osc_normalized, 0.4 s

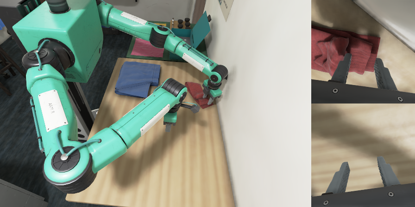R 538 -288 169, 0 1 -100, 0 -100 -1, 52. L 768 -11 43, 0 6 -100, 46 -89 -5, 43. Base. Camera 504 -701 804, -4 63 -77, 100 9 3

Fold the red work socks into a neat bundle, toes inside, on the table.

[0.000, 0.000, 0.000, 0.000, 0.000, 0.000, 0.06, -0.009, 0.008, -0.001, 0.000, 0.000, 0.000, 0.22, 0.000, 0.000, 0.000]
